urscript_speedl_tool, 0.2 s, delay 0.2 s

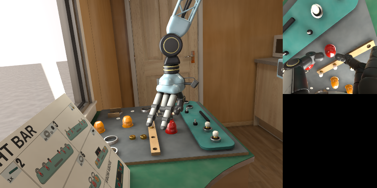R 103 300 736, 0 100 0, -61 0 -79, 30, tips 0 -28 158, 30 124 158, 0 25 160, -30 124 158. Base. Camera 381, -2 26 97, 100 9 0

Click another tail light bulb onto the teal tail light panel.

speedl(in_tool([-0.156, 0.018, 0.020, -0.01, -0.01, -0.45]), a=5)
rq_move(203)
set_thumb([0.000, 0.000, 0.000])
set_index([0.000, 0.000, 0.000])
set_middle([0.000, 0.000, 0.000])
set_ring([0.000, 0.005, -0.004])
set_base([0.000, 0.000, 0.00])
